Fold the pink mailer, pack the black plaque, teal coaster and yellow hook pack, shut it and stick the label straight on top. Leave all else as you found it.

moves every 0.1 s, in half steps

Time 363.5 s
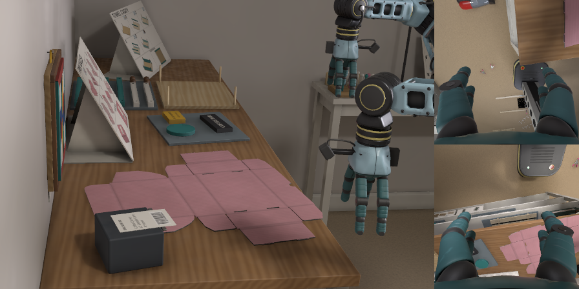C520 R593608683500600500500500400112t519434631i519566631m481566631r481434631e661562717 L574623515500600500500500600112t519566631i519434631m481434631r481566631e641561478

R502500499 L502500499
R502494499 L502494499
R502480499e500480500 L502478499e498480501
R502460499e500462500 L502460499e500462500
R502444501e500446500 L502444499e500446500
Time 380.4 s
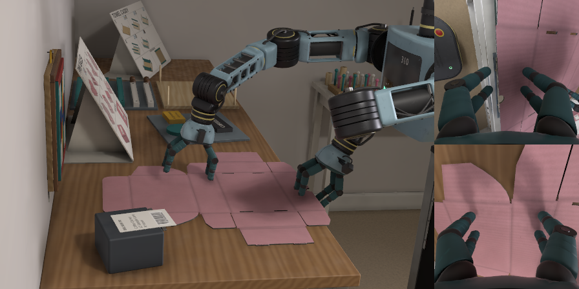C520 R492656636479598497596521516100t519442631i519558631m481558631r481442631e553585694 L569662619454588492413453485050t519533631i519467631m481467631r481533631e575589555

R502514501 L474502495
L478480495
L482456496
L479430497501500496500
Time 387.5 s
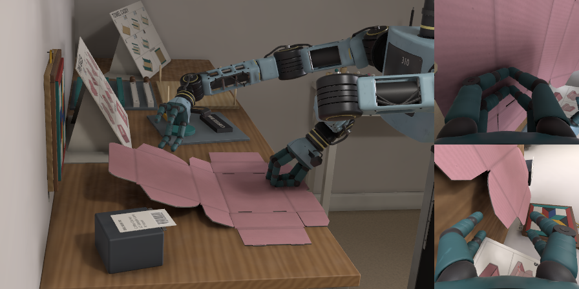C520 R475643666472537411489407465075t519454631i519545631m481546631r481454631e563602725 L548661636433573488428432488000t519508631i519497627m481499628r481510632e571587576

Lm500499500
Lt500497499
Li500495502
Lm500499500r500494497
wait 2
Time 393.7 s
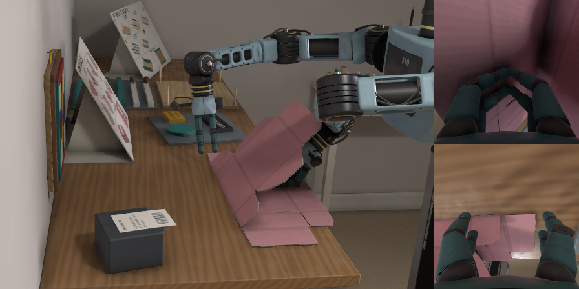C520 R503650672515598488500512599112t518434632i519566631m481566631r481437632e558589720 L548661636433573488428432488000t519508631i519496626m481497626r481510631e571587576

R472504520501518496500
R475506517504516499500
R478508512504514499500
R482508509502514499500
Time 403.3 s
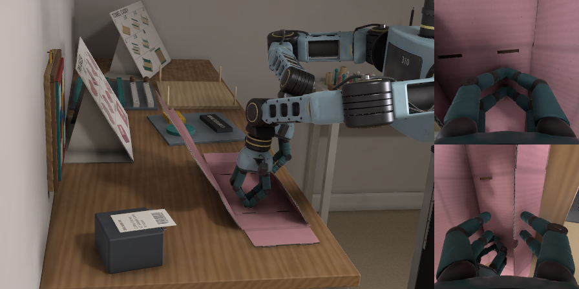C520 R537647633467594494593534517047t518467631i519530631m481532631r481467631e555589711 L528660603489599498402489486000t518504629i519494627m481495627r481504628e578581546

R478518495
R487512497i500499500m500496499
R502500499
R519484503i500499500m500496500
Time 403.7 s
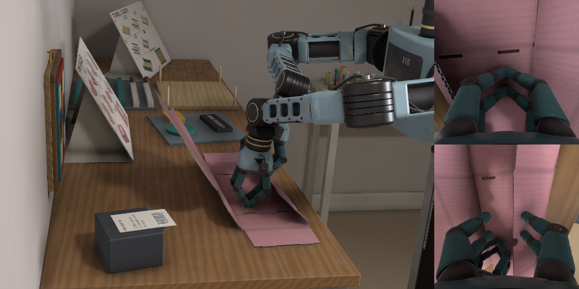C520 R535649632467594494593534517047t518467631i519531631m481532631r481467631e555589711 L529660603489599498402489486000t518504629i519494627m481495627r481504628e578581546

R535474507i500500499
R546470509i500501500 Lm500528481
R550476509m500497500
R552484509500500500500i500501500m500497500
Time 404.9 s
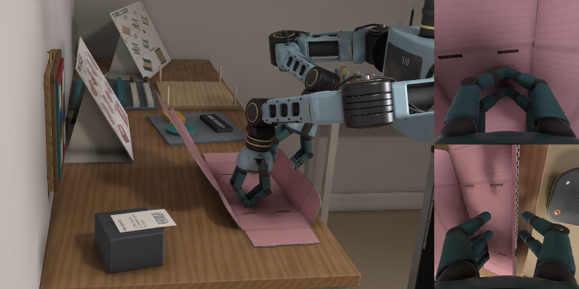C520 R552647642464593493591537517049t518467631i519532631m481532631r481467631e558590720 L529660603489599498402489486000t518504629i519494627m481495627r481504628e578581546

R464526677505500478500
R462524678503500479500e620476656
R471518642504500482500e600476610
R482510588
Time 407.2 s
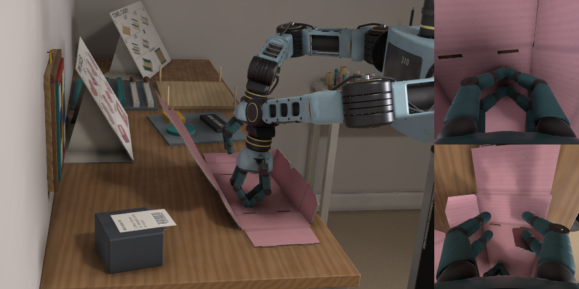C520 R526649657480598496596520521049t518467631i519532631m481534631r481467631e563586732 L529660603489599498402489486000t518504629i519494627m481495627r481504628e578581546

R513516424e468504442
R520518443e478508454
R514514467e489512476
R504510491e499510496
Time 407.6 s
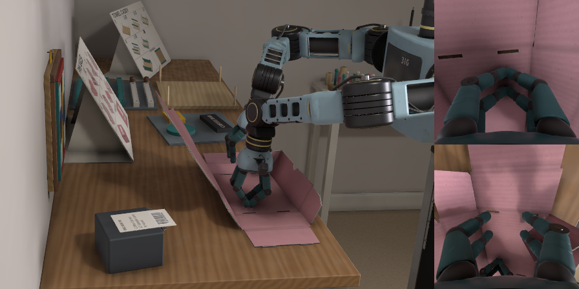C520 R528651648480598496596521521049t518467631i519532631m481532631r481467631e559587724 L529660603489599498402489486000t518504629i519494627m481495627r481504629e578581546

R487504528e510500520
R475500562
R481502592
R493506607t500494500i500506500m500506499r500494500
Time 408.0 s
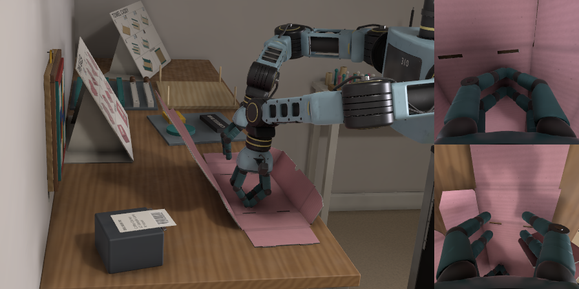C520 R525652658480598495595521521049t518467631i519533631m481532631r481467631e562587729 L529660603489599498402489486000t518504629i519494627m481495627r481504628e578581546

R494506611497500495500t500485500i500515500m500516500r500485500
R486500605493498489500i500515500
R473494592489498482500
R462490574488498476500
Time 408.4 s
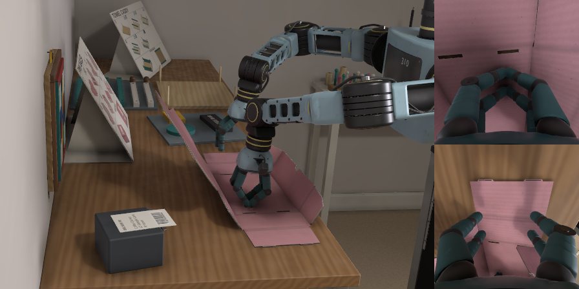C520 R523652674486599491596516521077t518453631i519547631m481546631r481453631e571586741 L529660603489599498402489486000t518504629i519494627m481495627r481504629e578581546

R433494545487498474500
R407498516487498474500
R389506496490498478500
R392512483491500482500
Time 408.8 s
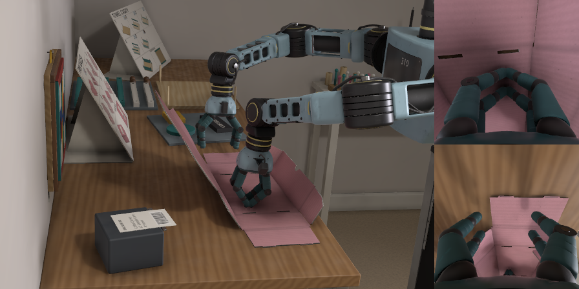C520 R509652678500599485598503522079t518452631i519548631m481547631r481452631e567587737 L529660603489599498402489486000t518504629i519494627m481495627r481504628e578581546

R427522468495500489500
R469530452e465510439
R501534442
R521530441
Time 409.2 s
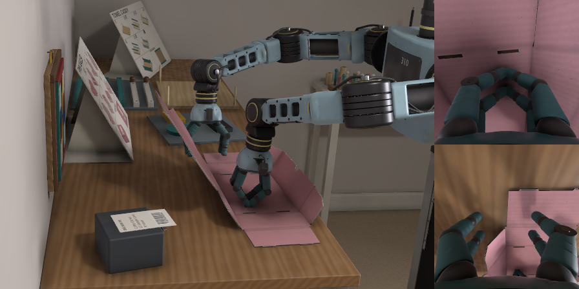C520 R503656671504598483598500522079t518452631i519548631m481547631r481452631e561589727 L529660603489599498402489486000t518504629i519494627m481495627r481504629e578581546

R555502465503500505500
R587474492508500506500t500497500i500503500m500503500r500497500
R605460499511500510500
R606464486513500511500t500497500i500503500m500504500r500497500
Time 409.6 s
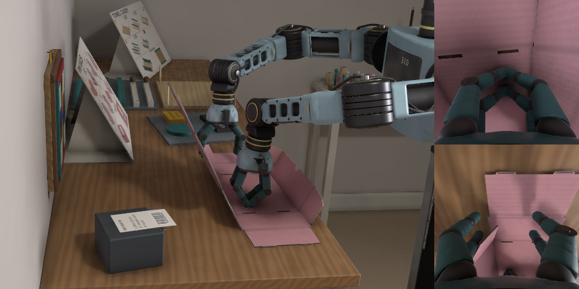C520 R515654668500599487598503522083t518450631i519550631m481549631r481449631e564587732 L529660603489599498402489486000t518504629i519494627m481495627r481504629e578581546

R582478466513500509500r500498500
R553492449512500505500t500498500i500502500r500498500
R531502438509500502500
R521510432t500497500i500504500m500503500r500496500
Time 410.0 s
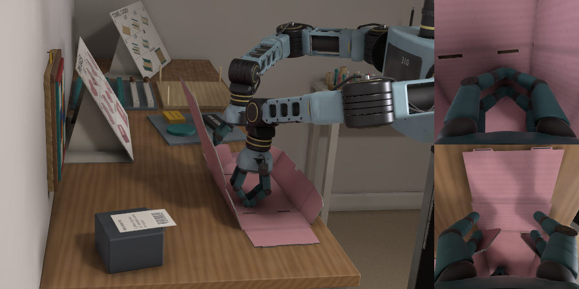C520 R523652661496600493597505522087t518448631i519551631m481551631r481447631e563586732 L529660603489599498402489486000t518504629i519494627m481495627r481504628e578581546

R519512431t500497500i500503500
R517514431499500498500t500495500i500505500m500505500r500494500
R517512433m500505500
R516514436497500497500t500495500i500506500m500508499r500493500
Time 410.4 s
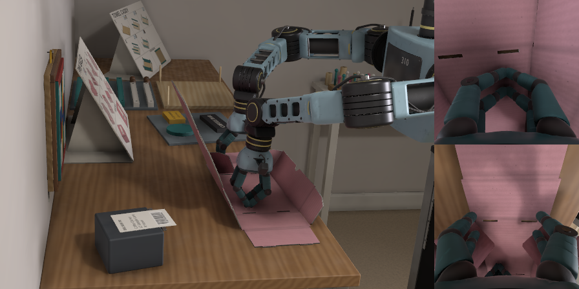C520 R526654651497600493598504521096t518443631i519556631m481556631r481442631e560588724 L529660603489599498402489486000t518504629i519494627m481495627r481504629e578581546

R515512438m500507499
R514512443499500496500t500494500i500506500m500510499r500492499
R514512451t500496500m500509499r500493499
R511510462
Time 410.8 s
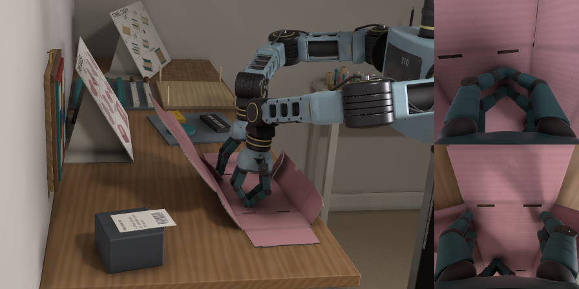C520 R528656643499600493598503521108t518437631i519562631m481565631r481434631e557589717 L529660603489599498402489486000t518504629i519494627m481495627r481504629e578581546

R508506475m500504499
R503504489t500501500i500499500m500499500r500502500
R500502508t500505501i500492502m500491503r500509503
R495500528t500510503i500483504m500482505r500518505
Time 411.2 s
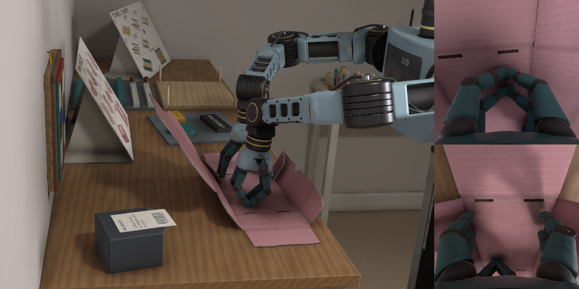C520 R528657641499600492598503521103t518440632i519559632m481563632r481437632e556590715 L529660603489599498402489486000t518504629i519494627m481495627r481504629e578581546

R491500550t500516503i500475504m500474505r500526505
R486498566i500480502m500479503
R485498576501500502500t500511501i500482500m500482501r500518501e521486555
R484498581t500506499i500491499m500491499r500509499e526490559
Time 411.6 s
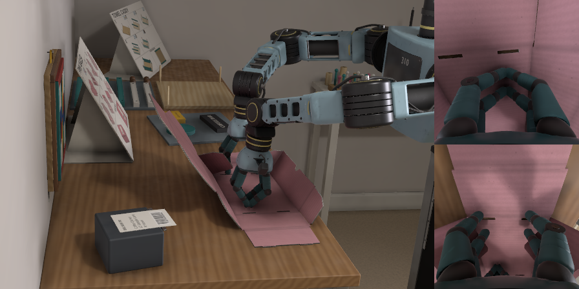C520 R526657651498600492598503521065t518455634i519536635m481538636r481462636e559589722 L529660603489599498402489486000t518504629i519494627m481495627r481504629e578581546

R483498577t500505498i500494498m500494498r500506498e524486552
R485498568t500487497i500522497m500520496r500480496e525494547
R490498548i500523497m500521496r500479496
hold
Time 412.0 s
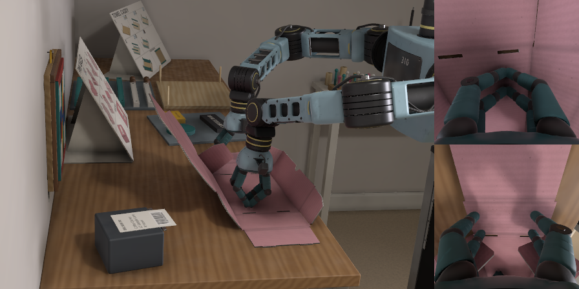C520 R524657662498600492598504521088t518446632i519550633m481551633r481449633e563588730 L529660603489599498402489486000t518504629i519494627m481495627r481504629e578581546

hold
hold
hold
hold
R502474499504504499500t500505500i500494500m500494500r500506500 L509480496500496500500i500527482m500527481r500470478
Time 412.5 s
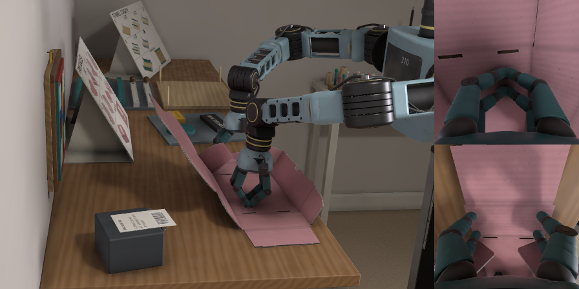C520 R524657662498600492598504521096t518443631i519556631m481556631r481444631e563588731 L529660603489599498402489486000t518504629i519494627m481495627r481504629e578581546

R502446499506510498500t500511500i500488500m500488500r500512500 L513446493501494502500t500490494i500516490m500516490r500481488
R504416499508514498500t500511500i500488500m500488500r500512500 L516406490501492504500t500512501i500493501m500492501r500507500
R506402500510518497500t500511500i500488500m500488500r500512500 L520382489499490504500t500525502i500475503m500475503r500526502
R506410500510522497500t500511500i500488500m500488500r500512500 L524386488i500473504m500473504r500528503
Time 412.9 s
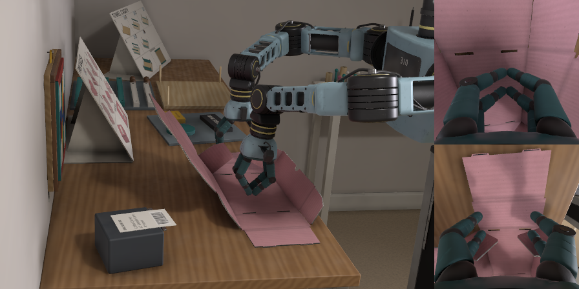C520 R524647662498600496599502515074t518455631i519545631m481545631r481455631e563584731 L530649602488599498402488482007t518513630i519489628m481489628r481510629e581576543

R506428498509528496500t500511500i500488500m500488500r500512500 L525404485499492502500t500520501m500478503
R507454486505538497500t500511500i500488500m500488500r500512500 L535436476
R510476468503550497500t500504500i500497500m500497500r500503500 L549460466499496502500t500506500r500505500e536474457
R516490442502566499500t500505499i500492499m500492499r500508499 L572478450
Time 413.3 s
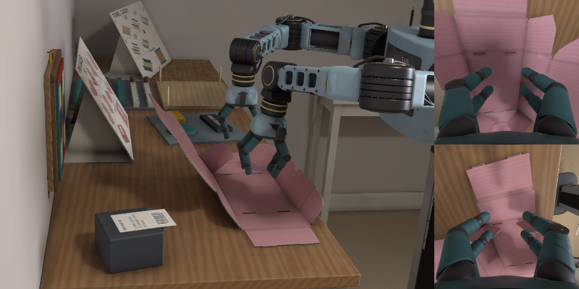C520 R524638661500600500600500497050t518467631i519533631m481533631r481467631e561580728 L535637599486599497403486479048t518532631i519468631m481468631r481532631e585570537

R520496418502582499500t500505500i500495500m500495500r500505500 L591486437499500502500
R523498401500594500500t500505499i500492499m500492499r500508499e467496422 L607490426
R526500394500600500500t500512497i500483496m500483496r500517496e471494415 L614492422
R524500403500598500500t500503499i500496499m500496499r500504499 L612494423500500500500
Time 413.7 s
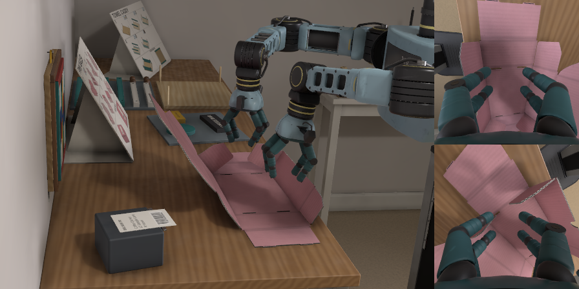C520 R527637647500600500588500452036t518473630i519525630m481525630r481475630e557580718 L550635588484599497404484479050t518533631i519467631m481467631r481533631e597569525

R520502420500592500500t500499501i500503501m500503501r500497501 L606496431500500500500
R514514444499584502500 L585496444
R511534464499578502500 L564500460498500501500
R506562478498572501500 L538510478499500502500
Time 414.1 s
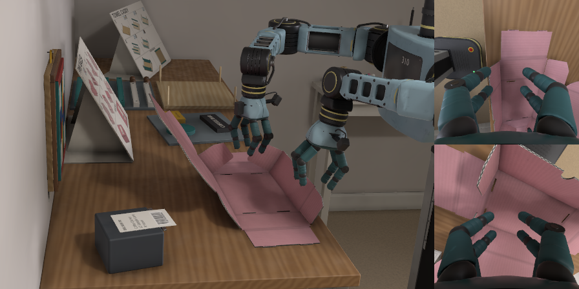C520 R530639636500600501555501417038t518472631i519527631m481527631r481473631e554580709 L564635579483598497404483479050t518533631i519467631m481467631r481533631e613571516

R505582486498566501500 L518522491497500503500
R504590491498552501500 L506540500497500505500
R505586495498540501500 L502558506497500505500
R503570497 L500570508498500507500
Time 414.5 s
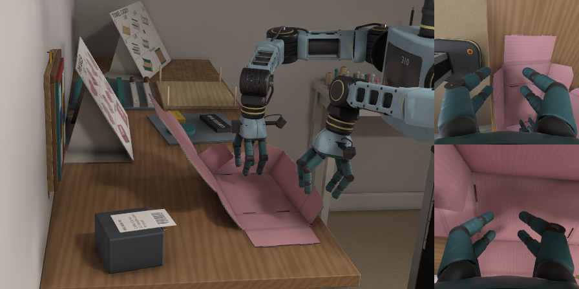C520 R530652634500600500527500404039t518472631i519528631m481528631r481472631e554586706 L566640577481598496404480479050t518533631i519467631m481467631r481533631e615574515

R504554499500512500500 L501576510498500507500
R502540499 L501570510500500506500e476520511
R502528501 L500560508500500506500
R502518501 L502538506
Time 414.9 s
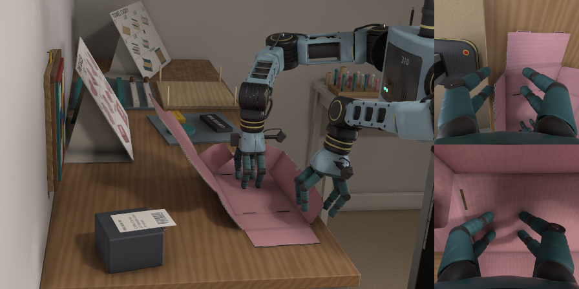C520 R530660634501600500521500402039t518472631i519528631m481527631r481472631e554590705 L565651579478597495405477479050t518533631i519467631m481467631r481533631e611577516

L501520504
R501510504500500500500
Rm500501500
Ri500501500
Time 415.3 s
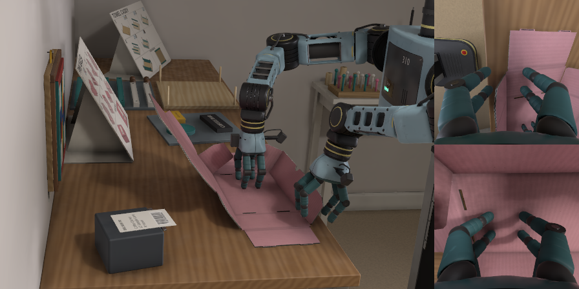C520 R531660634500600500521500402039t518472631i519528631m481528631r481472631e554590705 L565654579477597495405476479050t518533631i519467631m481467631r481533631e610578516

hold
Rm500501500
hold
L499498502
hold
Rm500501501
hold
Rm500502501r500499500 L499500502
hold
Ri500501501
Rt501499500
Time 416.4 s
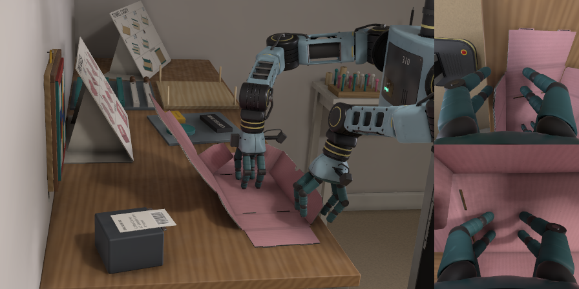C520 R530660634500600500521500402039t518472631i519528631m481528631r481472631e554590705 L565654579477597495405476479050t518533631i519467631m481467631r481533631e610578516

L480490495499500498500
L444478484501500496500
Rr500499501 L413466486500500494500
L396464505
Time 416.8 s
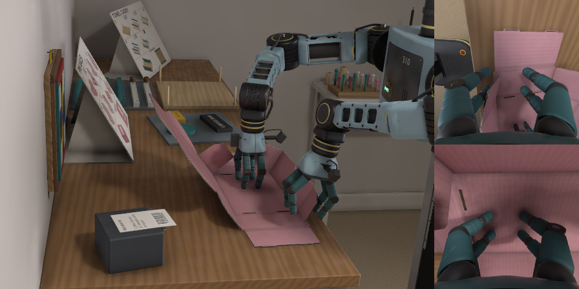C520 R530660634500600500521500402039t519472631i519528631m481528631r481472631e554590705 L557651577479598495405479479050t518533631i519467631m481466631r481533631e608577517

L399468533501500498500e427480546
Rt500499501 L411478561e413482562
L431490576
Rt499499501m500503501 L452504583m500503499
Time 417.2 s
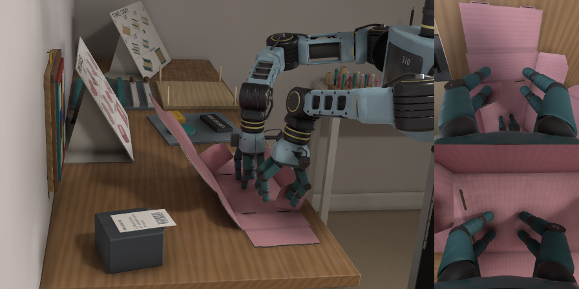C520 R530660634500600500521500402039t519472631i519528631m481528631r481472631e554590705 L543648585480598495404480479050t518533631i519467631m481465631r481533631e596574525

L471512578m500504499
Rt499499500 L487518568
Rr500498500 L494516547
R502510501 L498512523
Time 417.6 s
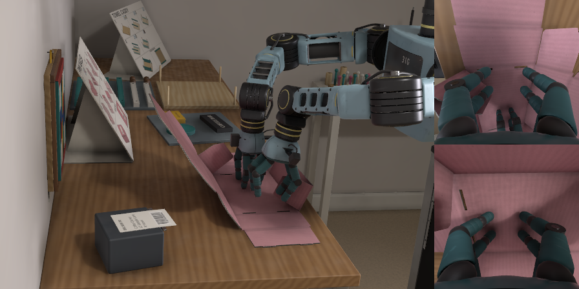C520 R530660634500600500521500402040t518472631i519528631m481528631r481472631e554590705 L540650595480598496404480479050t518533631i519467631m481468631r481533631e587575533

L499506488
L499500449
L511500418m500500501
L532506403
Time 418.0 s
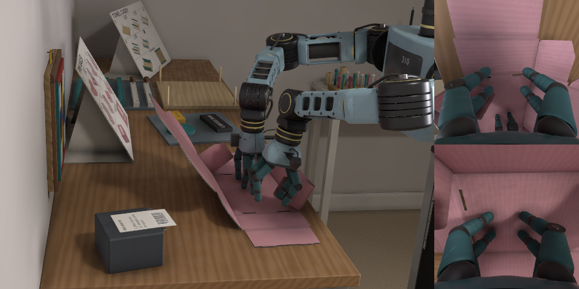C520 R530660634500600500521500402040t518472631i519528631m481528631r481472631e554590705 L541650588480598496404479479050t518533631i519467631m481468631r481533631e591576530

L541510398501500498500t500512501i500488500m500487501r500512500e585502430
L536506395507502494500t500516500i500484500m500483500r500516500e589502437
Ri500502500 L519500400513502488500
Rr500498501 L505494408521502484500
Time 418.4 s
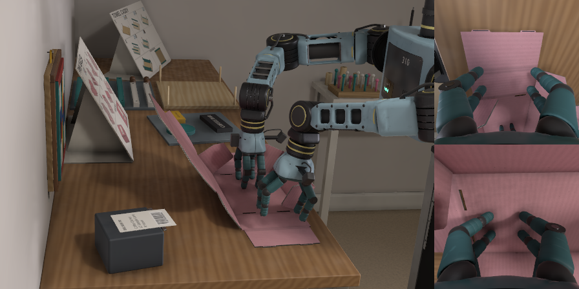C520 R531660634500600500521500402040t518472631i519528631m481528631r481472631e554590705 L546651572483599501404483479078t518548631i519453631m481454631r481546632e605576519

L476496424524502481500
L438500438523502479500
Rm500504500 L406506450520502480500
L390512461516500483500
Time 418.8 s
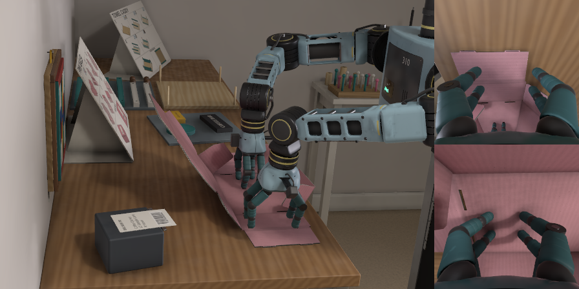C520 R531660634500600500521500402040t518471631i519528631m481528631r481472631e554590705 L537652562494599513402497479081t518549631i519451631m481452631r481548631e606578518

L402520482511500489500
L433528514
L464534543
L483536560
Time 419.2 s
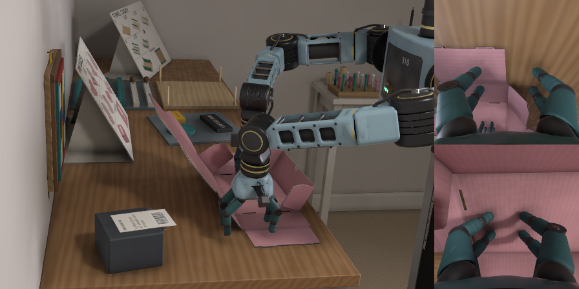C520 R531660634500600500521500402040t518471631i519528631m481529631r481472631e554590705 L526656563499598517402502479081t518549631i519451631m481452631r481549631e596581525

L514516560e483498513
Rm500502501 L558484549495500503500
Rt500501500m500501501 L588460543489500505500t500504500i500495500m500495500r500505500
L598456551483500507500
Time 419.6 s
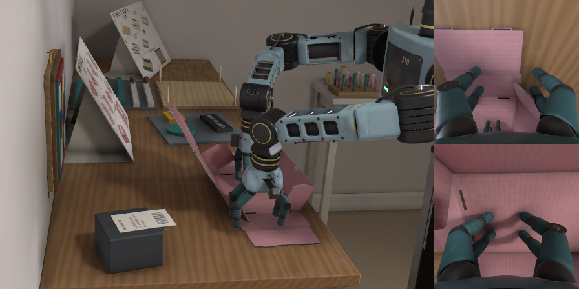C520 R531660634500600500521500402040t518472631i519528631m481529631r481472631e554590705 L534654571496599514402499479085t518551631i519450631m481450631r481551631e597579524

L578468560483500505500t500504500m500495500r500505500
Rm500501501r500498500 L543484567486500502500
L514498569489500499500t500502500i500498500m500498500r500502500
Rt501501500m500500501 L496508569493500498500
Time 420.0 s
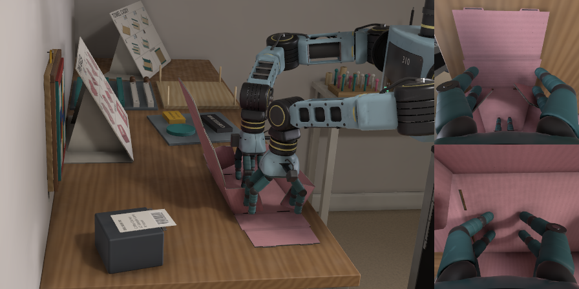C520 R531660634500600500521500402040t518472631i519528631m481529631r481472631e554590705 L541652580495600506402496479091t518554631i519446631m481446631r481555631e597576524

Ri500501501 L489512569t500503500i500497500m500497500r500503500
L487514570e452502546
L487514568t500504500i500496500m500495500r500505499e455502547
Rt500501500 L488514565502500499500
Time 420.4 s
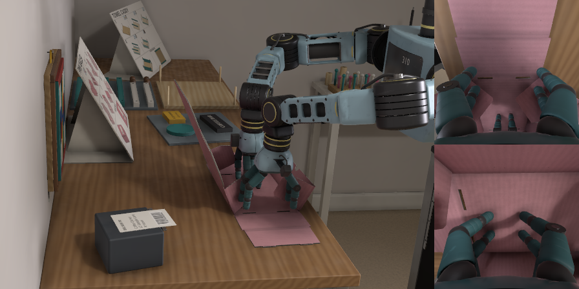C520 R531660633500600500521500402040t519472631i519528631m481529631r481471631e554590705 L539654591495600505402497478098t518557631i519443631m481443631r481559631e589576531

L488512563504500499500t500505500i500495499m500493499r500507499
Rr500500501 L489512561m500494499
Rm500499500 L490512554t500505500i500494500m500491499r500509499
L493512545m500492499
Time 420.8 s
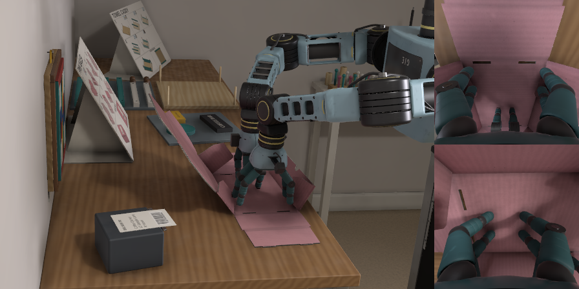C520 R531660634500600500521500402040t519472631i519528631m481529631r481471631e554590705 L537656600496600506402498478109t518563631i519438631m481436631r481566630e584577538

Rm500499500 L494510533m500493499
L497506519500500500500r500502500
Rt499500500 L501502502t500497501i500505501m500505502r500494502
Rr500501500 L506500482t500492502i500512503m500514504r500486504
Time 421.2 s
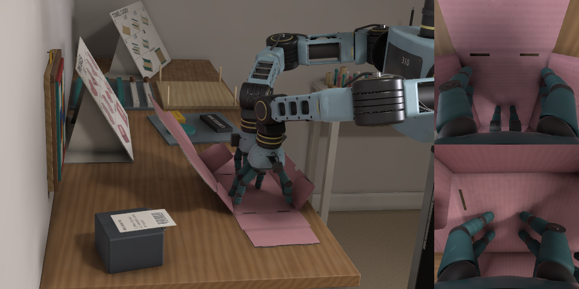C520 R531660634500600500521500402040t519472631i519528631m481529631r481471631e554590705 L537657603496600506402498478109t518563631i519437632m481434631r481566631e582578541

Rm500498500 L510500460t500487503i500519504m500522505r500478505
L513500441t500483503i500527503m500528504r500472505
Rt500499500 L516500427t500488502i500518502m500519502r500481503
L517498423t500490500i500516500m500516500r500484500
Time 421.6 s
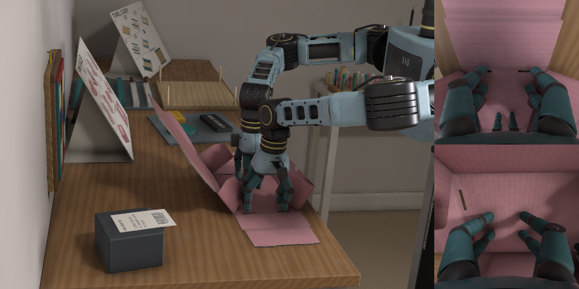C520 R531660634500600500521500402040t518472631i519528631m481529631r481471631e554590705 L539657594496600506402497478069t518546635i519461635m481460636r481540636e586578535

Rt501499500i500500499 L517498425t500498499i500502499m500502499r500497499
Rm500497499 L518498427t500513497i500480496m500481496r500519495
L518492429500496500500e545492459
L518482429501490498500m500482496
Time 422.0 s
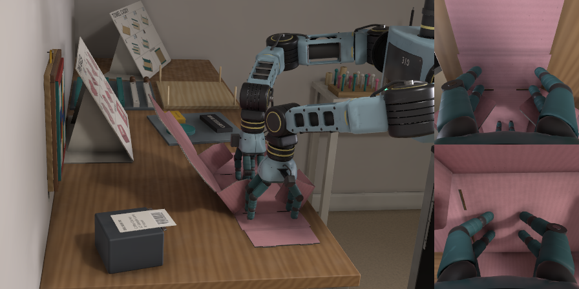C520 R531660634500600500521500402040t519472631i519528631m481528631r481471631e554590705 L542656582496600507403497478092t518556632i519448633m481448633r481553633e593577527

Rr500502500 L518470435505484497500
Ri500500501 L518462443507478494500
Rm500498500 L516466459507478494500
L510478475
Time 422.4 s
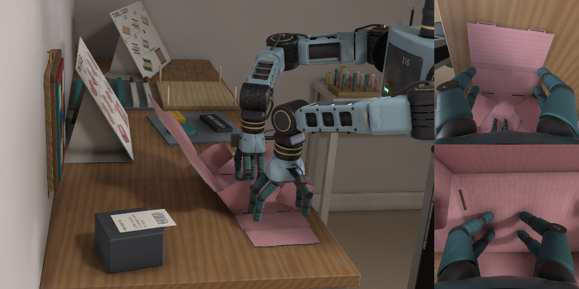C520 R531660634500600500521500402040t519472631i519528631m481527631r481471631e554590705 L544651573497599510406500467099t518558632i519443631m481442631r481558631e602576521

hold
hold
Rt500500501i500499501
Rm500500501r500503500
Rm500501501
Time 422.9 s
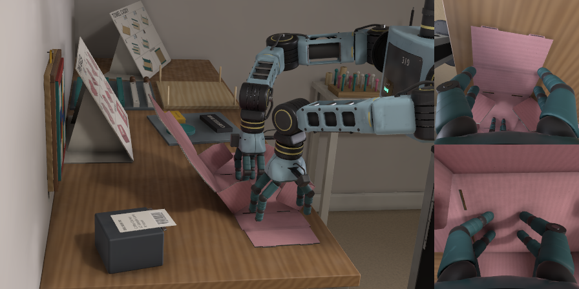C520 R531660634500600500521500402040t519472631i519528631m481526631r481472631e554590705 L545650572498599510406501465099t518558632i519443631m481442631r481558631e603576520

Rt499500500m500502500 Li500499500
Rm500502500r500500501 Lt500502500i500497500m500497500r500503500
Rr500499500 Lt500505500i500494500m500495500r500506500
Rm500502500r500498500 Lt500507500i500493500m500493500r500507500
Rm500501500 Lt500506500i500494500m500494500r500506500
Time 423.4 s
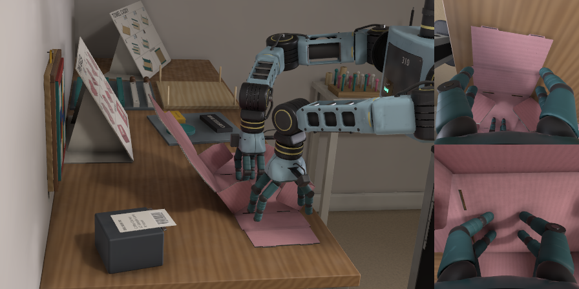C520 R531660633500600500521500402040t518472631i519528631m481528631r481473631e554590705 L545650572498599510406501465109t518563631i519438631m481438631r481563631e603576520

Rr500498500
hold
Rr500497500
hold
L502498499502494499500t500488500i500512500m500513500r500488500
L503498495502484499500
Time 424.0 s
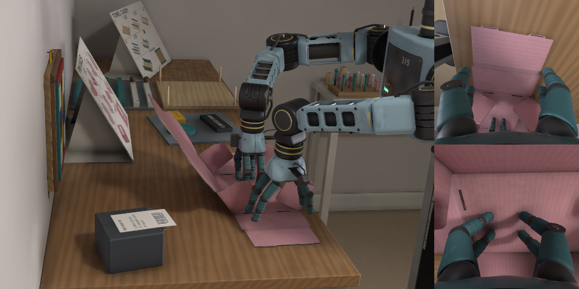C520 R531660633501600500521500402040t518472631i519528631m481528631r481471631e554590705 L545650572498599510406502465112t518564632i519436632m481436631r481565631e603576520

Rt501500500r500499501 L506500490503472497500m500512500r500488500
L507500486505464497500t500491499i500510499m500511499r500489499
L508502483507458496500t500490500i500510500m500512498r500489500
L509500479507454494500t500489497i500511498m500512494r500489495
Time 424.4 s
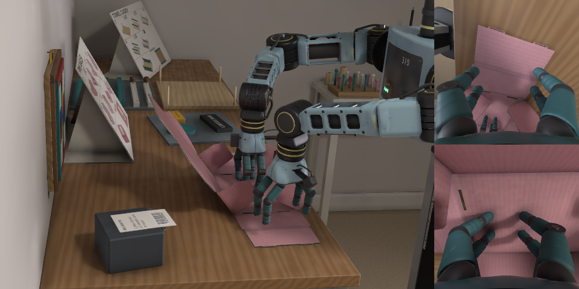C520 R531660633500600500521500402040t519472631i519528631m481528631r481471631e554590705 L545650570497599513414504449084t518550631i519450631m481451631r481549631e606576518

Rr500500501 L509502479507450494500t500489490i500511491m500514487r500488489
Ri500501500 L510500477507448494500t500486484i500513486m500516483r500484483
L511502479509446494500t500486484i500515483m500513486r500485485
L510500477508444492500t501495496i500505497m500500499r500498499
